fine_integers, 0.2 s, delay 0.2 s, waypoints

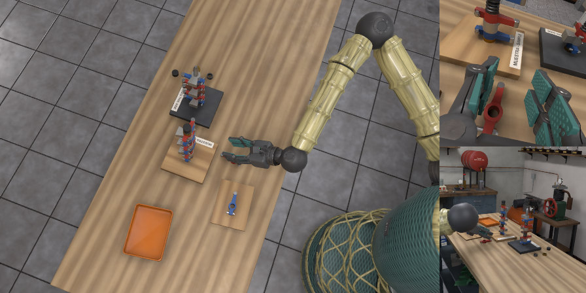R 775 -67 65, 87 -2 -49, -2 -100 0, 47. Camera 689 436 1364, 9 -36 -93, -94 -35 4
77457,-6740,6523,27060,-311,15754,4700

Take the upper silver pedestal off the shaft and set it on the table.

82486,-11426,13220,27112,-114,15701,6142
